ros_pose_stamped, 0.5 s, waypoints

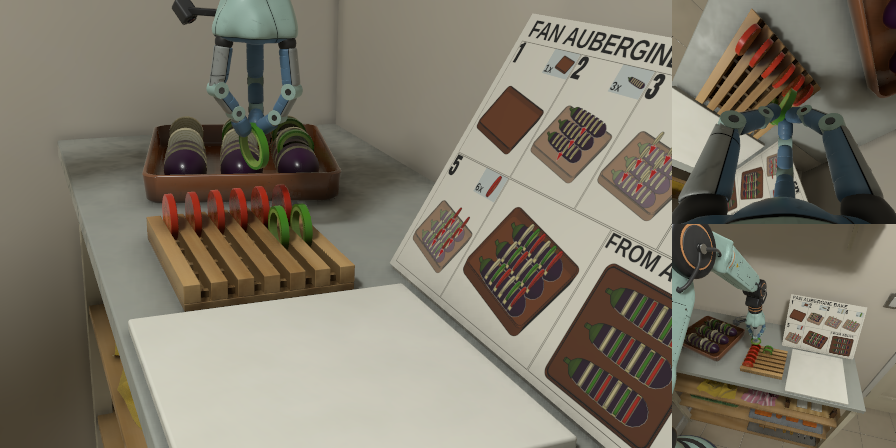R 498 -72 140, -2 -1 -100, 97 26 -2, 5, tips 0 -13 146, 6 6 145, -7 6 144. Base. Camera 246 -970 346, 34 88 -33, 93 -36 2
pose: {position: {x: 0.4979, y: -0.0723, z: 0.1396}, orientation: {x: -0.608, y: -0.794, z: 0.011, w: 0.006}}
gripper: {position: 0.0049}
thumb: {thumb_x: 0.0000, thumb_y: -0.0126, thumb_z: 0.1464}
index: {index_x: 0.0064, index_y: 0.0063, index_z: 0.1446}
middle: {middle_x: -0.0074, middle_y: 0.0064, middle_z: 0.1438}
base: {forward: 0.0000, left: 0.0000, turn_left: 0.000}

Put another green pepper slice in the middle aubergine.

pose: {position: {x: 0.5259, y: 0.0643, z: 0.1396}, orientation: {x: -0.342, y: -0.939, z: 0.039, w: 0.015}}
gripper: {position: 0.0000}
thumb: {thumb_x: 0.0000, thumb_y: -0.0029, thumb_z: 0.1414}
index: {index_x: 0.0004, index_y: -0.0001, index_z: 0.1407}
middle: {middle_x: -0.0025, middle_y: 0.0019, middle_z: 0.1405}
